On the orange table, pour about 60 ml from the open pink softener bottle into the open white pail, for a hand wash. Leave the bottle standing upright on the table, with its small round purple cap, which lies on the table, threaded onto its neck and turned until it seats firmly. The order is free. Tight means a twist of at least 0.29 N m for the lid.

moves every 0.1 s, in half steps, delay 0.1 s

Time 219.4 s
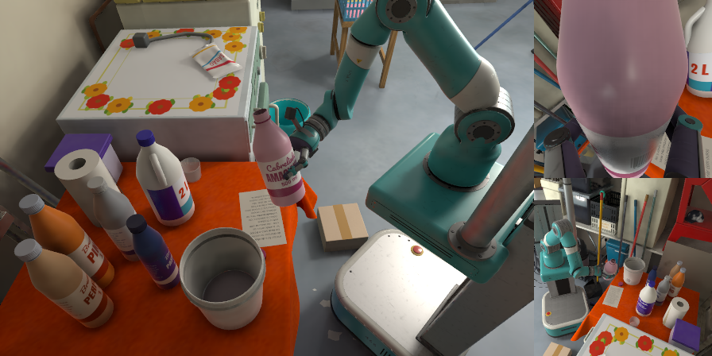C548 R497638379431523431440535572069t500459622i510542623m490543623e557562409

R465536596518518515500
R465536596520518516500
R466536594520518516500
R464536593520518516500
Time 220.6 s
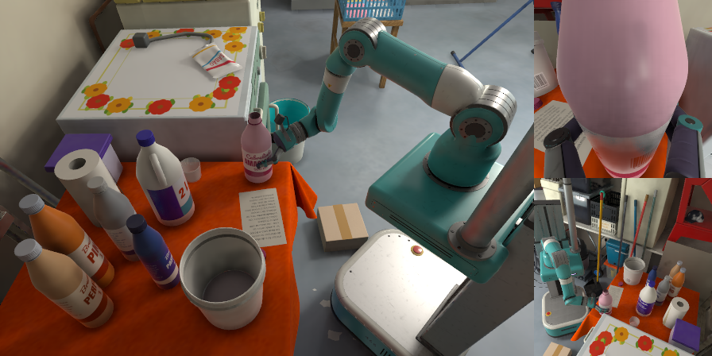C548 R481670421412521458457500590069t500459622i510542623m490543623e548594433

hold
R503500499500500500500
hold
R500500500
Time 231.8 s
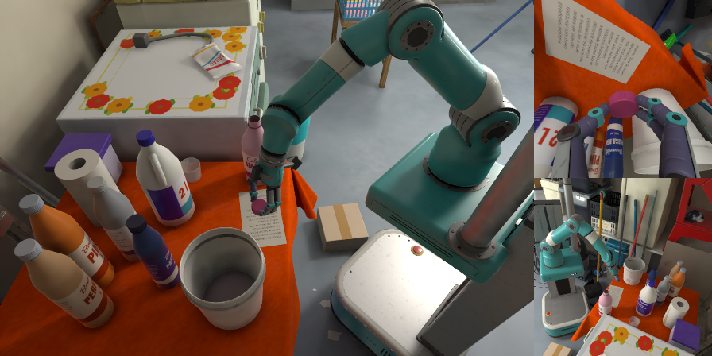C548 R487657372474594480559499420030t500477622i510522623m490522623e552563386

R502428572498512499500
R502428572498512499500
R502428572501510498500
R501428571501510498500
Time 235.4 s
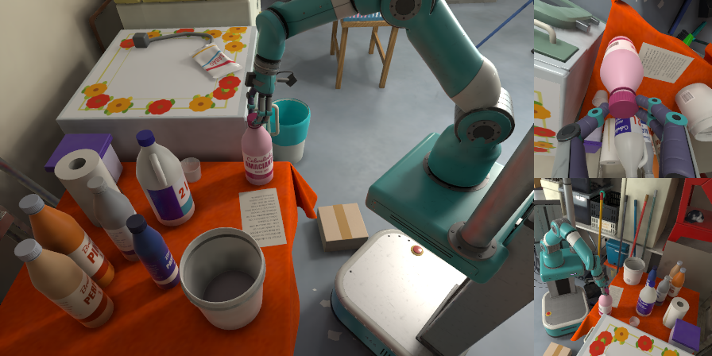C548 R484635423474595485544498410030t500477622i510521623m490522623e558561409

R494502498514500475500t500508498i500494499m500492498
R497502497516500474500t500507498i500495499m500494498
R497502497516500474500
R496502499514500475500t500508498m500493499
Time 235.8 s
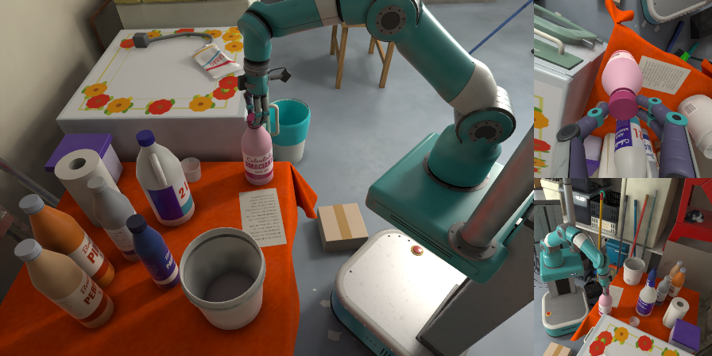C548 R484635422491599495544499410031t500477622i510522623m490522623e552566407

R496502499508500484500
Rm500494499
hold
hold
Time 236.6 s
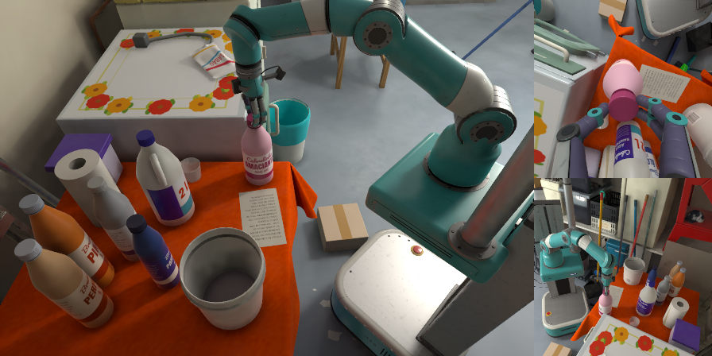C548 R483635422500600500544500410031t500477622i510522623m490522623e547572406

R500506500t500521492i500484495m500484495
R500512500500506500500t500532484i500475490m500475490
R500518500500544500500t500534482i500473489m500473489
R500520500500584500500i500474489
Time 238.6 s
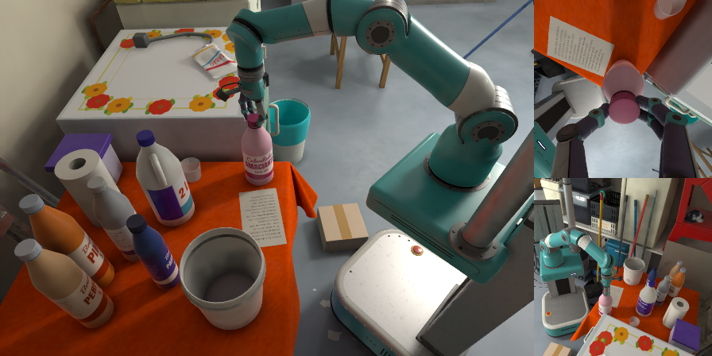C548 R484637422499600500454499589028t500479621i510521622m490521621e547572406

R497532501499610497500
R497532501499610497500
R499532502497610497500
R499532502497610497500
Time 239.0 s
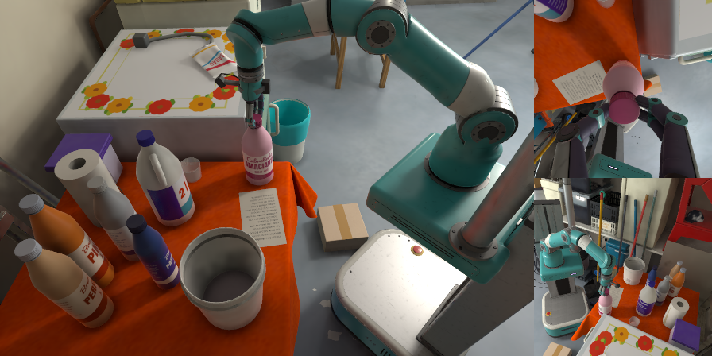C548 R484637422499600501529500596028t500479621i510521622m490521621e547572406

R499532502497610497500
R498532499499608497500
R498532499499602497500
R498532499499596497500
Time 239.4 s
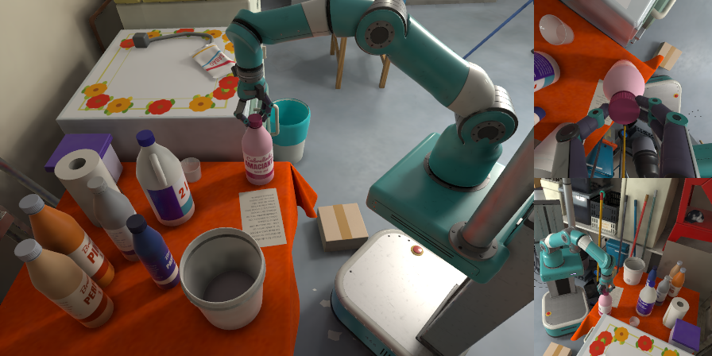C548 R484637422499600501587500549028t500479621i510521622m490521621e547572406

R497532501499586497500
R497532501499574497500
R497532501499550497500
R495534502498530499500
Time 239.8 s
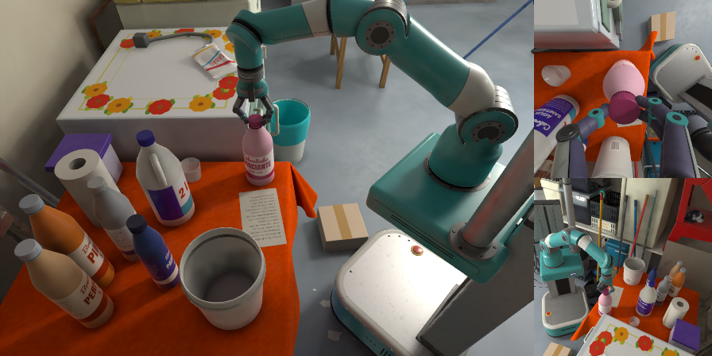C548 R484637422500600500600500496028t500479621i510521622m490521621e547572406

R495534502498520499500
R497532503499516497500
R497534503499516497500
R497534501499516497500
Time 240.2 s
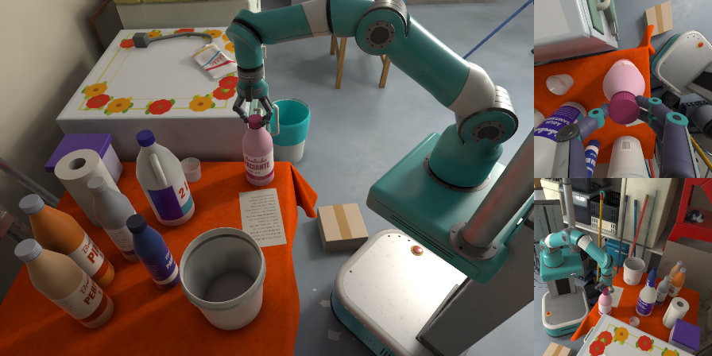C548 R484637422499600500599501484028t500479621i510521622m490521621e547572406

R497534501501516498500
R496534500501514498500
R496532500499512497500
R497534503499510497500
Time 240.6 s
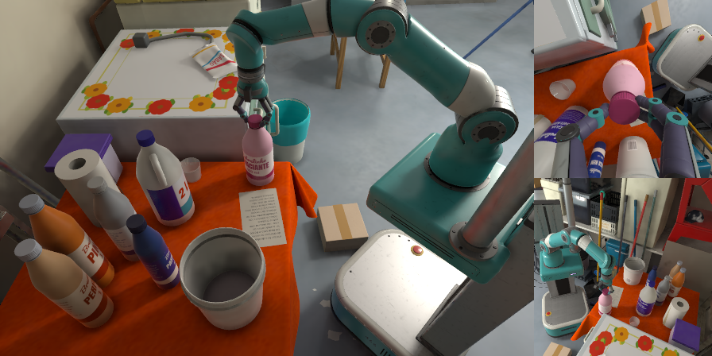C548 R484637422499600500597501476028t500479621i510521622m490521621e547572406

R497534503499510497500
R497534503499512497500
hold
hold
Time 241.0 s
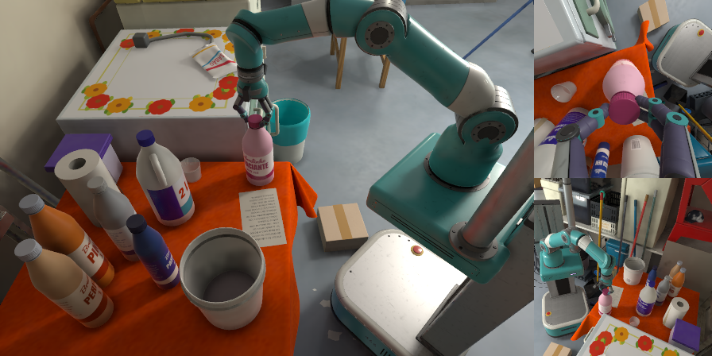C548 R484637422500600500596500471028t500479621i510521622m490521621e547572406

hold
hold
R495502502
R495500502t500525489i500480494m500479494
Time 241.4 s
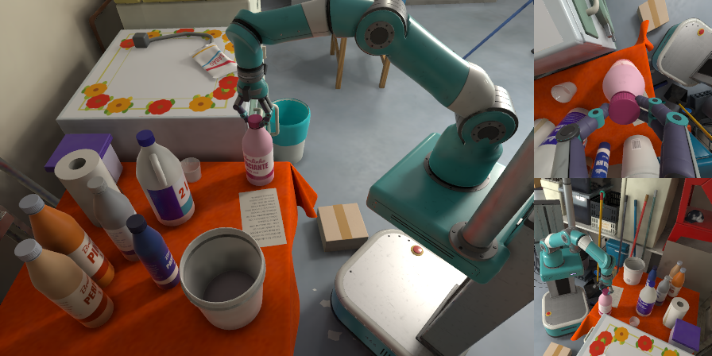C548 R484637422500600500596500471028t500479621i510521622m490521621e547572406

R497506501t500509497i500493498m500492498
Rt500499500i500500499m500500499
Rt500498500i500501500m500502500
R497506501t500497500i500502500m500503500
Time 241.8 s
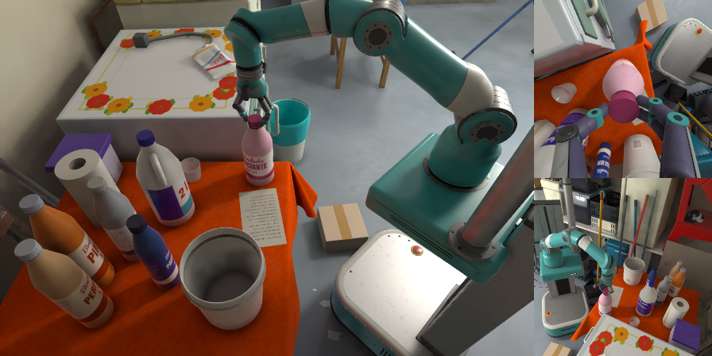C548 R484637422501600499595499470031t500477621i510523622m490522621e547572406

Rt500496500i500503500m500503500
Rt500492501i500508501m500507501
hold
hold
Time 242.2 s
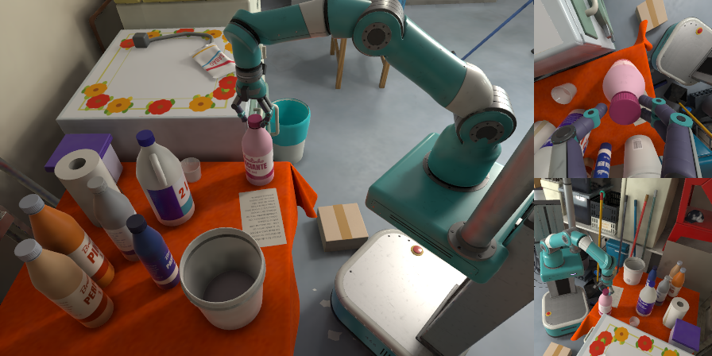C548 R483637422501600499595499470042t500471621i510527623m490527622e546573406

hold
hold
hold
hold
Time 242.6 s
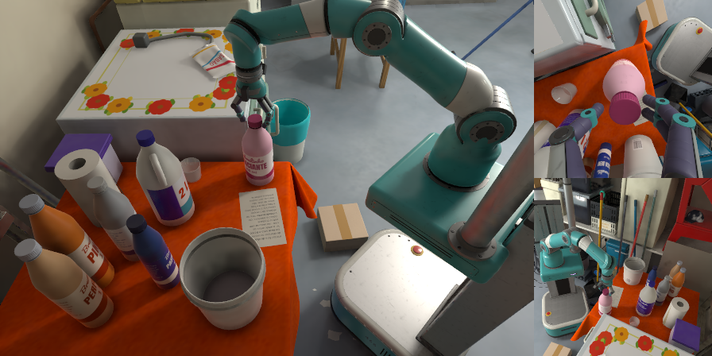C548 R483637422501600499595499470048t500468622i510531623m490530623e546573406

R500500500
hold
R502488501t500491501i500508500m500509501
R504470500501498503500i500509500
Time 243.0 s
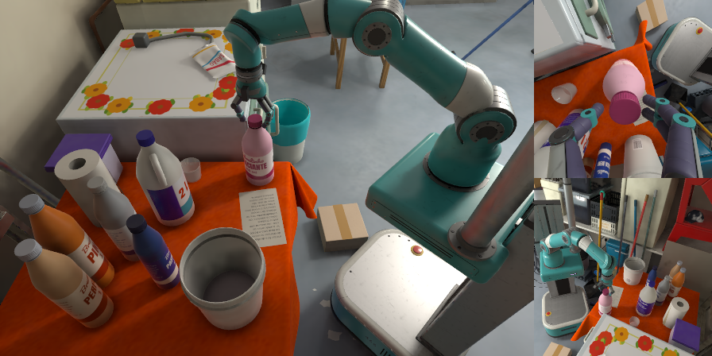C548 R483637422501600499595499470048t500468622i510531623m490531623e546572406

R511458498504494506500m500508500
R522462493505488510500
R531466491505482515500
R538468491508480518500
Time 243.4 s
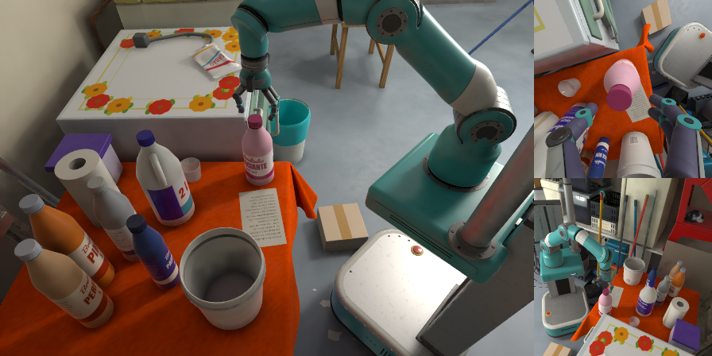C548 R486629421495600502597506476065t500460623i510539623m490539623e551566404

R545466489510478519500
R550464487509476521500
R549464489509476521500
R547466490509478521500
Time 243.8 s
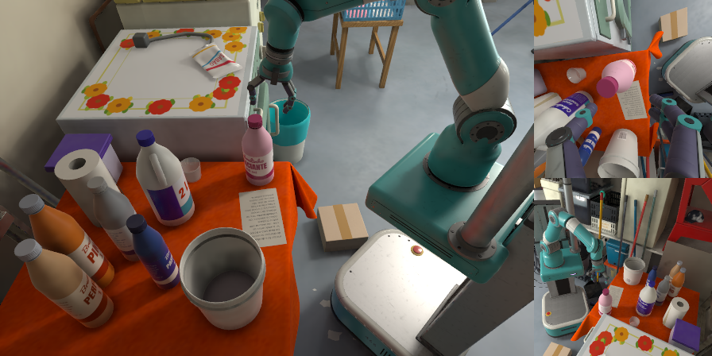C548 R496622419479598507597521493066t500459623i510540623m490540623e567552400

R538472491509480516500
R529480492506484513500
R519488496503490508500
hold
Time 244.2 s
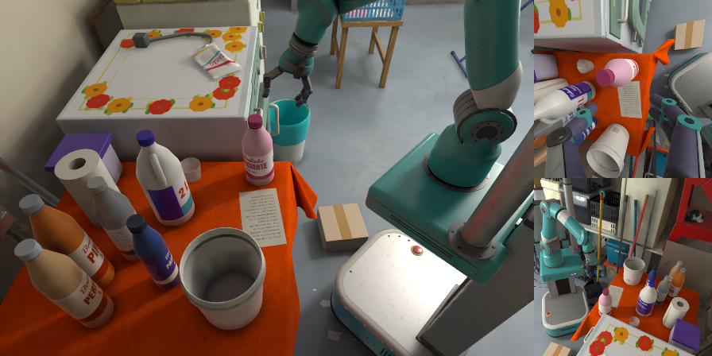C548 R503617417467594508594533507066t500459623i510540623m490540623e582545397

hold
hold
hold
hold
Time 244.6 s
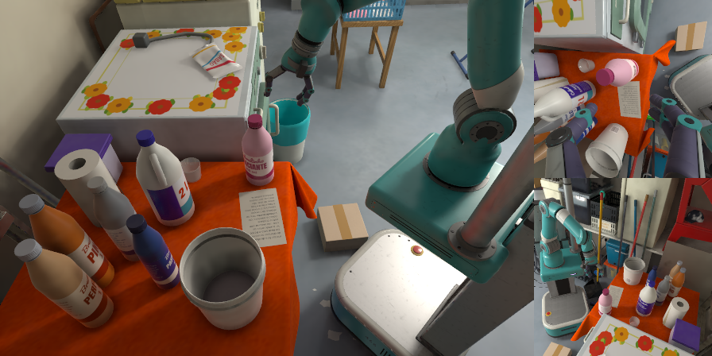C548 R503616417466594509594533508066t500459623i510540623m490540623e583545396

hold
hold
hold
hold
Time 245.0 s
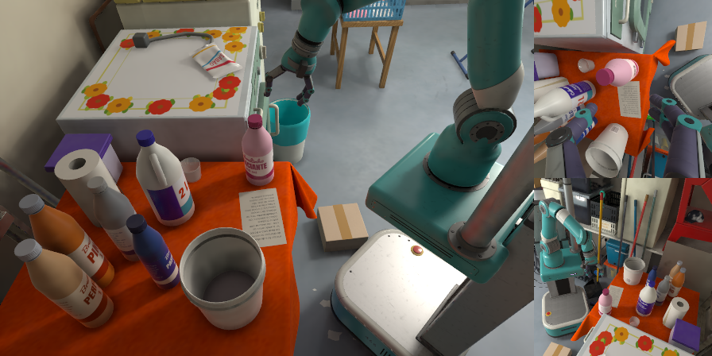C548 R503616417466594509594533508066t500459623i510540623m490540623e583545396

hold
hold
hold
hold
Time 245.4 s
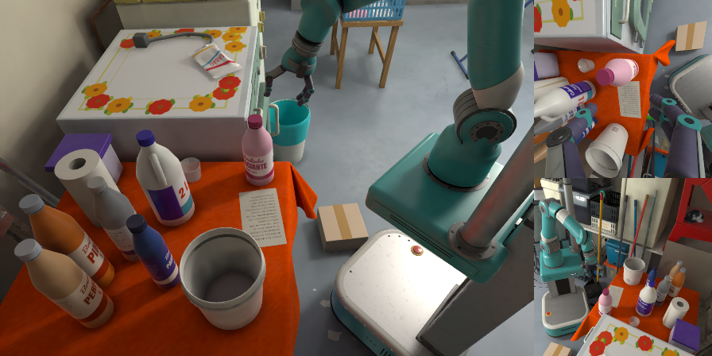C548 R503616417466594509594533508066t500459623i510540623m490540623e583545396

hold
hold
hold
hold
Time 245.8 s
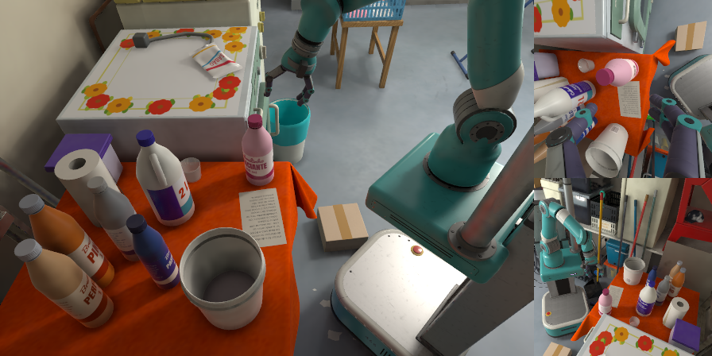C548 R503616417466594509594533508066t500459623i510540623m490540623e583545396

done
